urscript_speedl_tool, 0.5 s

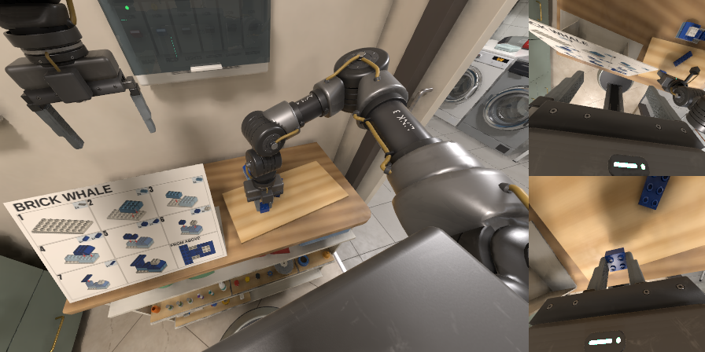R -2 528 345, 0 100 -1, 96 0 29, 30. L -274 198 288, 0 100 0, 91 0 41, 110. Head -24 48. Camera 600, 0 74 67, 100 0 0

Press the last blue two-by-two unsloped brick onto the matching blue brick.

speedl(in_tool([0.240, 0.098, -0.027, 0.00, 0.00, -0.14]), a=5) # right
rq_move(210) # right
speedl(in_tool([0.000, 0.000, 0.000, 0.00, 0.00, 0.00]), a=5) # left
rq_move(0) # left
set_head([0.00, 0.00])
